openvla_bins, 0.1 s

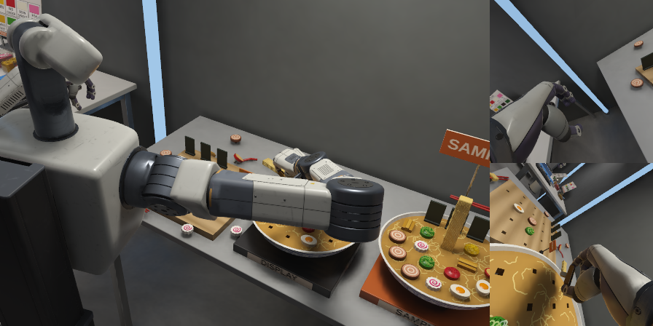R 116 41 1270, 5 46 88, -58 -71 41, 22, tips 14 22 124, 14 72 125, 7 45 63, -10 43 56, -22 42 51. L -533 -207 1450, 4 71 71, -36 67 -65, 47, tips 15 -16 124, 23 -77 125, 6 -78 125, -10 -40 66, -21 -39 59. Base. Camera 888, 3 -83 -56

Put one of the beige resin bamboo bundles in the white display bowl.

137 133 121 133 131 116 18 128 128 128 128 128 128 128 128 128 128 128 128 128 128 128 128 128 128 128 128 128 124 128 128 128 128 128 128 128 128 128 128 128 128 128 128 128 128 128 128
